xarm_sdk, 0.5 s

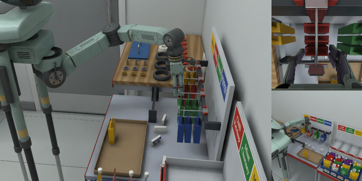R 819 33 217, 16 0 -99, 1 -100 0, 74. Base. Camera 767 -1146 918, -11 85 -52, 99 12 0
arm.set_servo_cartesian([819.0, 33.3, 216.8, -179.8, -9.3, 0.3])
arm.set_gripper_position(524)
base.move(0.0, 0.0, 0.0)

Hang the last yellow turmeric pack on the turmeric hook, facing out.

arm.set_servo_cartesian([767.1, 28.2, 214.8, -179.9, -9.3, 0.3])
base.move(-0.2, -0.1, 0.0)
